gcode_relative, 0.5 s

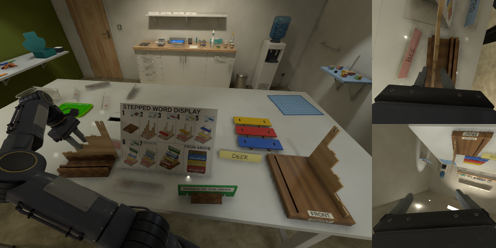R 252 -369 334, 98 13 -16, -17 92 -34, 110. L 128 711 115, 18 -23 -96, -78 -62 0, 34. Base. Head 37 39. Camera 37 54 616, 61 47 -64, 61 -79 0

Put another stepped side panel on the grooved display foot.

T2 G91 G1 X5.4 Y-7.2 Z-29.9 A0.1 B0.3 C0.3 S33.6
